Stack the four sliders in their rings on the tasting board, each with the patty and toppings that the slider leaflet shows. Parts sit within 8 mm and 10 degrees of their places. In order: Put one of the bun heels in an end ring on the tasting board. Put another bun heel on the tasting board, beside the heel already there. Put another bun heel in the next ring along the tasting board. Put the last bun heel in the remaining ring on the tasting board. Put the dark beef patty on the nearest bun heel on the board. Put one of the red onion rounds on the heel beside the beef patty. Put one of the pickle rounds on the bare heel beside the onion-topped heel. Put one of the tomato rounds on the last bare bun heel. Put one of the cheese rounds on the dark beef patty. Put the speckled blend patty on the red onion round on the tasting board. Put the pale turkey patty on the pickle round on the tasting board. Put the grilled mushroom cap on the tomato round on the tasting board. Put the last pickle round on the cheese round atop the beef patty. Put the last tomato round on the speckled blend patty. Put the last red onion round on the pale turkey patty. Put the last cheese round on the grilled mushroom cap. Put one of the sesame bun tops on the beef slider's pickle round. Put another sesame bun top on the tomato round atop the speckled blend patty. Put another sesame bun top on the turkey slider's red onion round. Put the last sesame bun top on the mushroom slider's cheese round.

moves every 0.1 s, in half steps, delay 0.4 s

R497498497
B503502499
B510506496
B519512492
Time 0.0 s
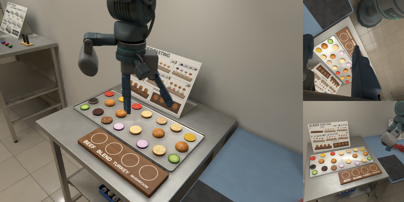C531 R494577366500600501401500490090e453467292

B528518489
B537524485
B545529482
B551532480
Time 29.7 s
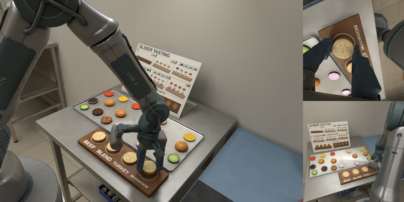C531 R503650378489599497403489477053e454510362

R496502499
R494500497500500500500
hold
hold
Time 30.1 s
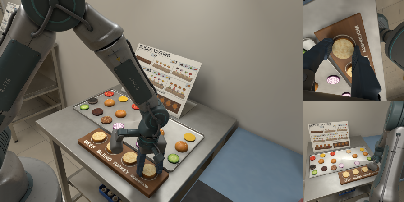C531 R503653378490600498403490478053e456512362

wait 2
R499482499
R494466503
R482456521
R466460545
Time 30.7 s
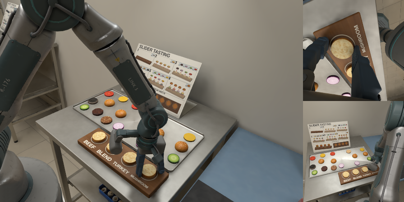C531 R503653378490599498403490477063e456512362

R450472575
R435486596
R426494604
R427496606
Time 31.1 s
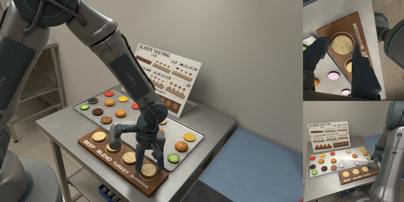C531 R500647381490599498403490477063e449508363

R427498606
R426500607
R425500606
R426498607
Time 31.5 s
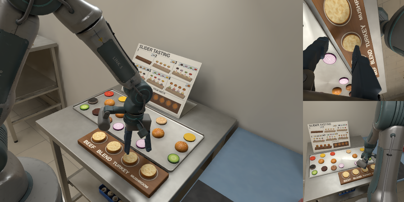C531 R487644401490599497403490477063e441506372

R427498606
R427500606
R426500607503500500500
R427498609
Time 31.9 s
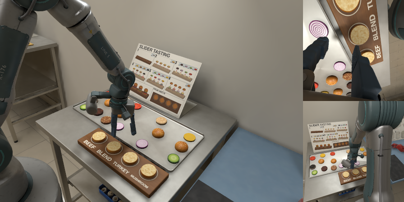C531 R471645424490599497403490477063e435507382

R427500609
R430502606
R437506593501500501500
R447510575
